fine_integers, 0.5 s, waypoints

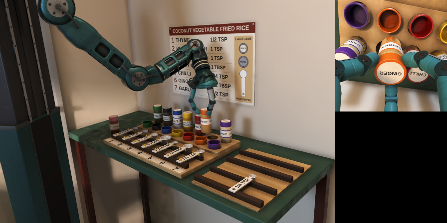R 489 257 144, 0 -4 -100, -63 78 -3, 35, tips 0 -26 152, 22 13 152, -23 13 152. Base. Camera 703 -850 479, -30 91 -28, 95 29 -7
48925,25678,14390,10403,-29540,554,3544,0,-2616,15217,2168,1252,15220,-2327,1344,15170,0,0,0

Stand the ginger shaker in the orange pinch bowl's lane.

50970,26702,12003,8834,-30128,84,2044,0,-1190,14671,469,52,14420,-761,413,14447,2,-1,1
